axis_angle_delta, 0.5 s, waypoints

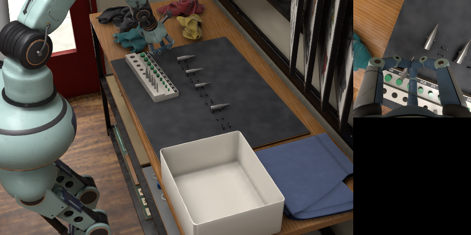R 495 298 80, 39 24 -89, -7 -95 -29, 2, tips 0 -13 131, 5 3 132, -5 5 132. Base. Camera -42 -1422 1151, 25 74 -62, 94 -34 -3

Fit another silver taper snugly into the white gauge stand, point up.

position: -5.9 -5.1 2.0; rotation: -0.35 -0.80 -0.49 34.5; gripper: 0.4; thumb: 0.0 1.4 -1.0; index: -1.9 -1.1 -2.0; middle: 1.8 -1.2 -1.9
base: 0.0 0.0 0.0
